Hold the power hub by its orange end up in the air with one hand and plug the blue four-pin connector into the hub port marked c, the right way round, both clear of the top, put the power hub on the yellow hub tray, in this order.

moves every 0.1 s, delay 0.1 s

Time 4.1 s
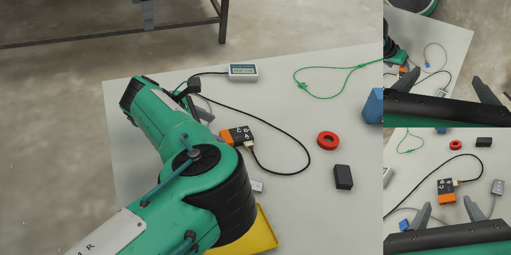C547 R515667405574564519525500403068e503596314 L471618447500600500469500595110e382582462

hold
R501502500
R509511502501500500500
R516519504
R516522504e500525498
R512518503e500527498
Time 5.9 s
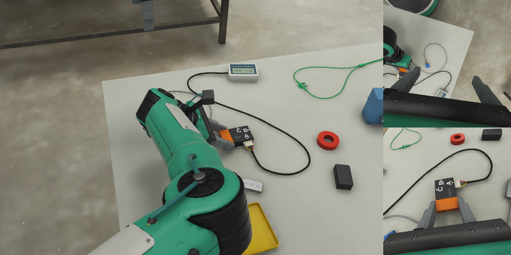C547 R522677407574564520525501403044e503607313 L471618447500600500469500595110e382582462

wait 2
R500486499 L510506495500500500460
R500471498500499500500 L521515490500499500460
R501460495500491501500 L529527485500497500460e527487499
R501457492500481501500 L532537482501493500464
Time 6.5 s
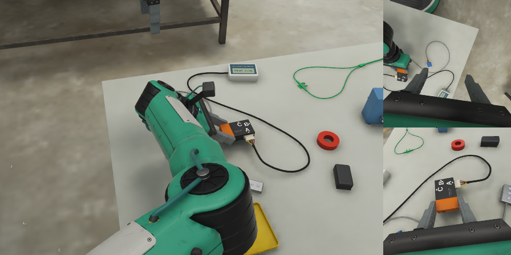C547 R522667407573564524530501405044e507600309 L479625444500600499467500594059e389579462

R502461486500472500500 L531543480501489499500
R501467482500466500500 L530547480500486499500
R500474477500463501500e532474439 L529548481500484499500
R499480473500463501500e527477437 L528549482500484499500
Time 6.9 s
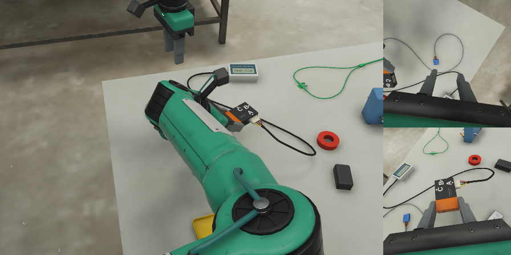C547 R523652400554564554570500429044e520587287 L492645436499600500450499586042e404578461

R499487468500464501500e522482436 L523549484500486499500
R498492466500466501500e515483441 L518548488500489499500e532508496
R497497467500471500500e509482452 L510541493500493499500
R497499472501479500500e503482468 L503530497e511514500
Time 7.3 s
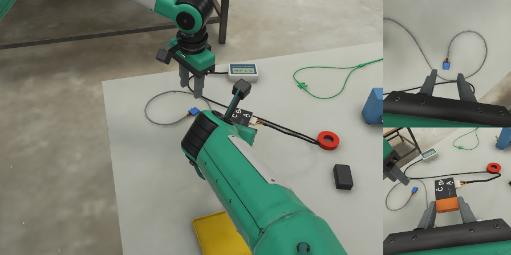C547 R522649387523565573595500470044e526579263 L500665431499600500436499577042e416580459

R497499484501488501500e500488484 L499515499500499499500e504513501
R498499494 L499504500
hold
hold
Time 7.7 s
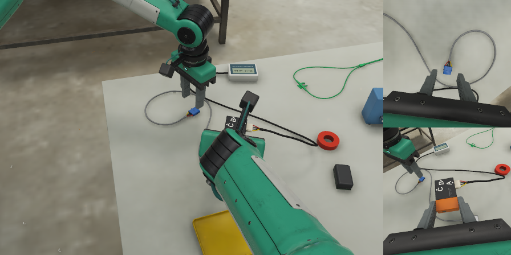C547 R521649383515564575598501480044e526576258 L500669431500600500436500577042e417584459

L498508498500499500500
L496517498
L496521499500499500500
L498520499
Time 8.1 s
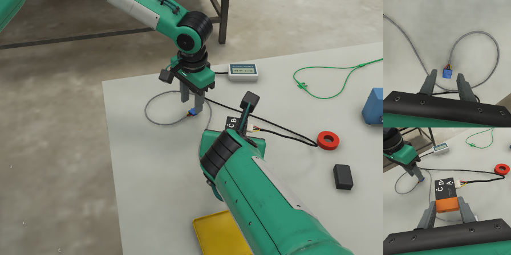C547 R521649383515564575598501480044e526576258 L499675431500600500435500576042e417586459

L498517499
L499511499
L499505499
hold
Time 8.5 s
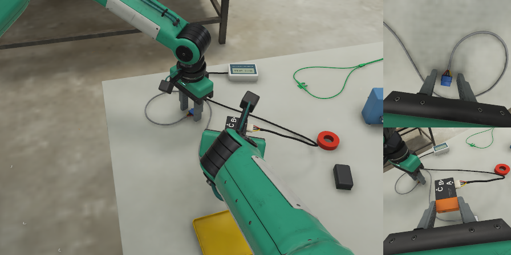C547 R521649383515564575598501480044e526576258 L499681431500600500435500576042e418588459

hold
L500499499500500500460
L500499499500500500460
L499499499500500500461
hold
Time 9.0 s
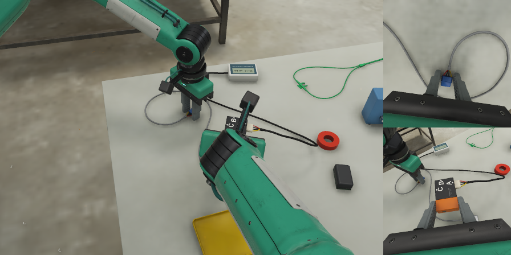C547 R521649383515564575598501480044e526576258 L499681431500600500435500576021e419588459

hold
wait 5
L499487499506500494500e489499503
L499474498510501488500e479498505
R499498498500500499500 L498463492509509488500
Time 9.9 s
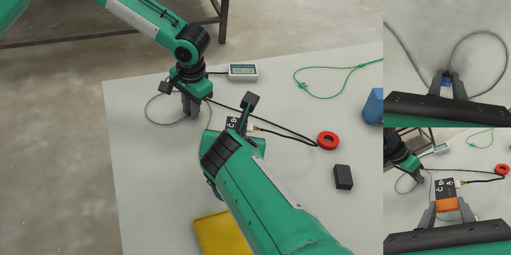C547 R522649383515564575598501480044e527576258 L499678431506600505435500576021e414588461

L498460484506518492500
L499464474503525497500
L498472467500528502500
L497478464498530506500e513488496
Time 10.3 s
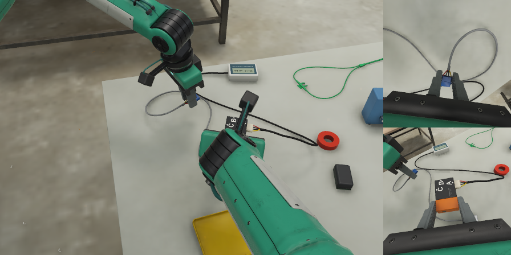C547 R521649383515564575598501480044e526576258 L498663423518598508459500591021e410585461

R499499499 L497482461497530510500
L498484459498529516500
L502484458499528519500
L510486459499521514500e551485479
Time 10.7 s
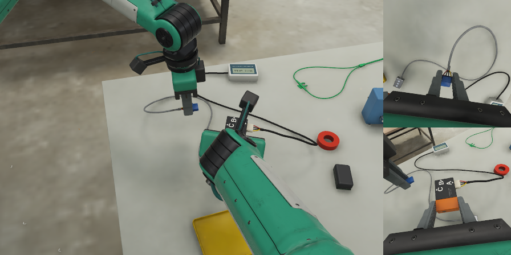C547 R521649383515564575598500480044e527576258 L497655407502600500502500600021e424578456

L517488463500513506500e542488480
L519493476500507501500e531494484
L519497488
L512499496
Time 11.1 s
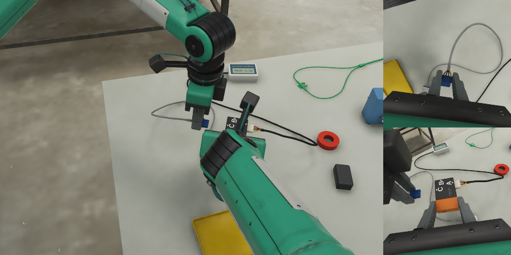C547 R522649383515564575598501480044e527576258 L504651395492600501520501598021e438575449

hold
hold
hold
L504499498500500498500
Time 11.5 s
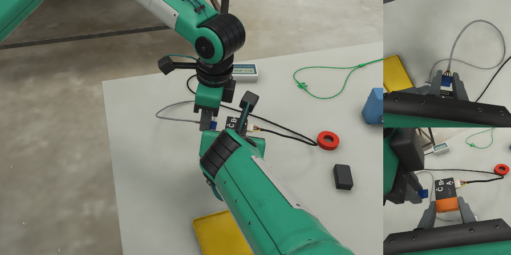C547 R521649383515564575598501480044e527576258 L506651394493600500520501598021e439575448

L509500497499500497500
L509501496499500497500
L507501496499500498500
L506499497
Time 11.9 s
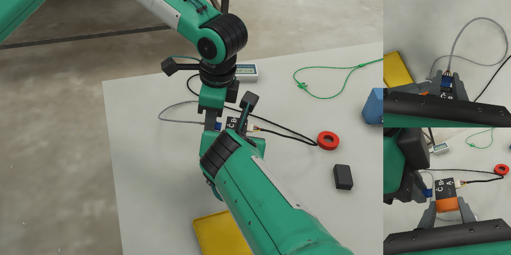C547 R522649383515564575598501480044e527576258 L510652393496600499520502598021e440576448

L505499498500500499500
L504499498
L503499498500501500500
L504499498500502500500
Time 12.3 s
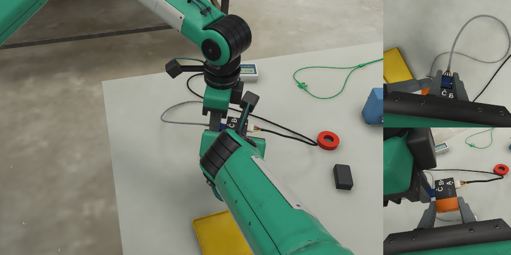C547 R522649383516564575598500479044e527576258 L512652393497600499520502598021e441576447

L505499498500502499500
hold
hold
hold
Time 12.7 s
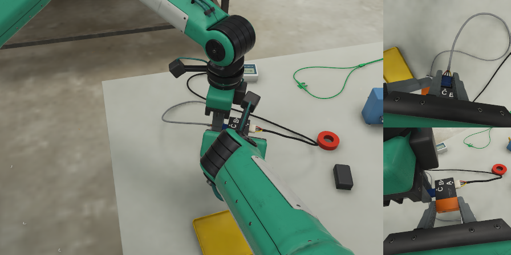C547 R523649383517564575598500478044e527576258 L513652393497600499522502598021e442576447

L504499497
L506499496
L508499496499505499500
L509498496499509499500
L508498495500500499500
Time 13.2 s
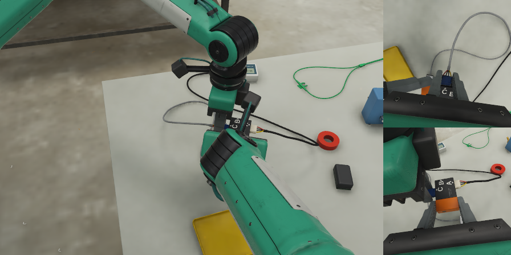C547 R523649382518565574597499477044e527576258 L515652393496600499526502596021e444577446

L508498493500491498500e508497494
L508498495499501497500
L507498497499513497500
L506498496499504498500
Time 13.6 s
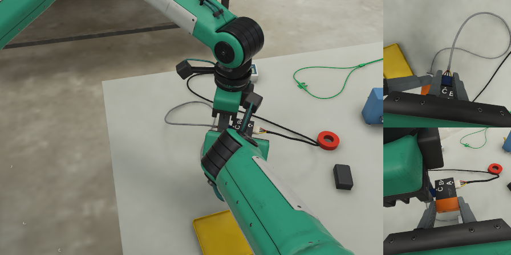C547 R524649382520565574597499475044e527576257 L516652392495600499527502596021e445576445

L505498494499490498500
L505498495499498497500
L506498497499511497500
L505498496499503498500e504498497
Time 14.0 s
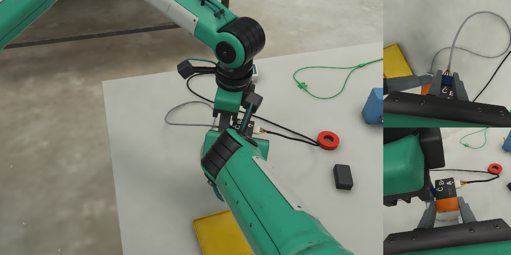C547 R524649382520565574597499475044e527576257 L516652392495600500527502596021e445577445

L505498493499490498500e505497496
L506498494499498497500
L506498497499511497500
L505498496499503498500
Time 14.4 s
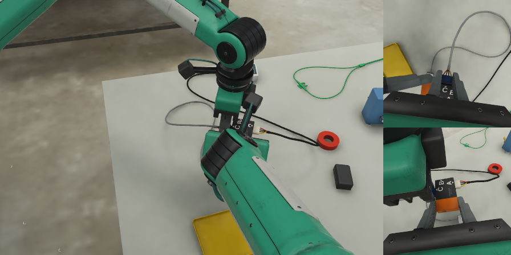C547 R524649382520565574597499475044e527576257 L517652392495600500527502596021e446576444

L504498494499490498500
L505498495499498497500
L506498497499511497500
L505498496499503498500e504499497
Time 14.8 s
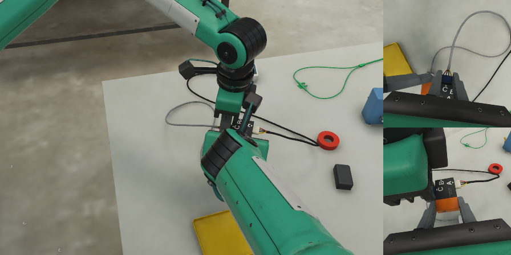C547 R524649382519565574597499476044e527576257 L517652392495600500527502596021e446577445

L504498494499490498500
L505498495499499498500
L505498497499511498500
L504498497499504498500
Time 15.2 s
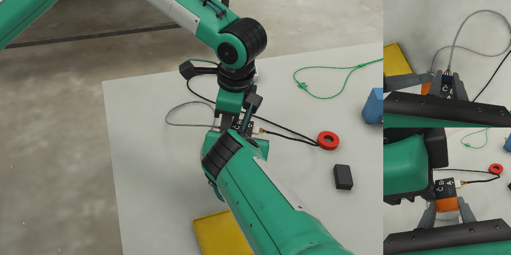C547 R524649382519565574597499475044e527576257 L517653392495600500527502596021e446576444

L504498495499492497500
L504498494499494497500
L504497495499502498500
hold
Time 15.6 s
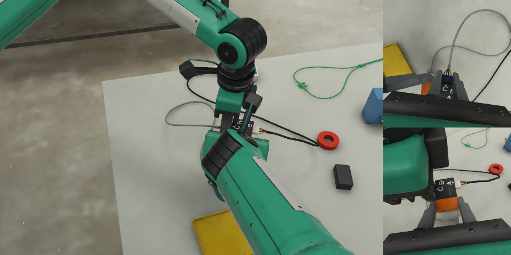C547 R524649382519565574597499476044e527576257 L517653392495600500524502597021e446577444

hold
L504498496
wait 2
L501498497499500498500
L497498498500499499500
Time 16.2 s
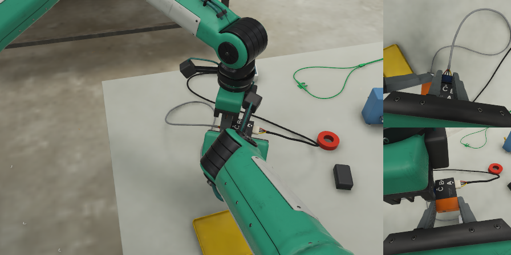C547 R524649382519565574597499476044e527576257 L517653392495600500526502597021e446577444

L494498499500498499500
L493498500501497500500
L493498500501497501500e499496500
L493498500
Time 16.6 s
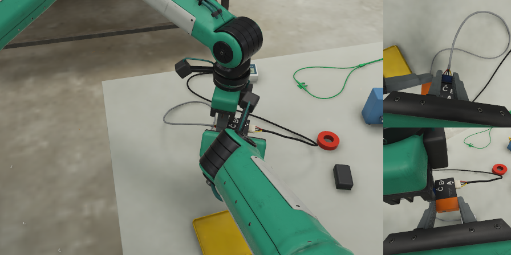C547 R522649383516564575598500479044e527576258 L515652393495600501522501598021e444576445

L495499500500499501500
hold
L498499500
hold
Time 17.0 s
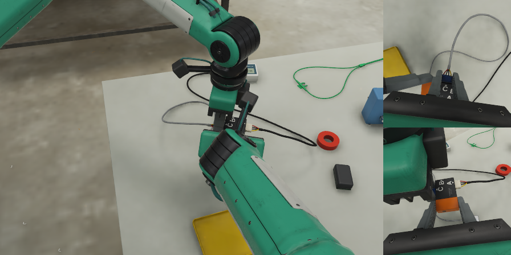C547 R521649383514564575598501481044e526576258 L514652393494600500521501598021e444575446

L498499499500500500517
L500499498499499500500
L502497498498499499500
L502489496
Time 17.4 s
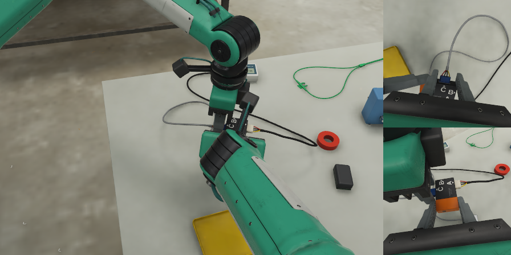C547 R522649383515564575598501480044e527575258 L514652393494600499520502598037e444576446

L501478498
L499463500
L496453505e489481500
L490454514501500499500
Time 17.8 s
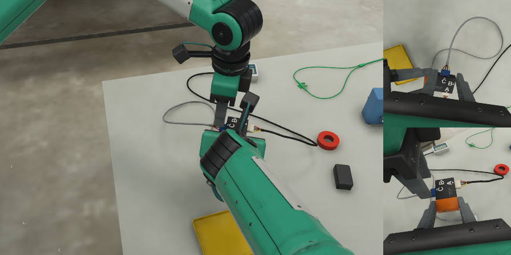C547 R522649383515564575598501480044e527576258 L514639395495600499520502598038e440571446

R499499497 L485459519502500499500
R499500487500497500500 L485468518502500500500
R500503476500494500500 L488478514502500500500
R502505464500489500500e497480476 L494488506
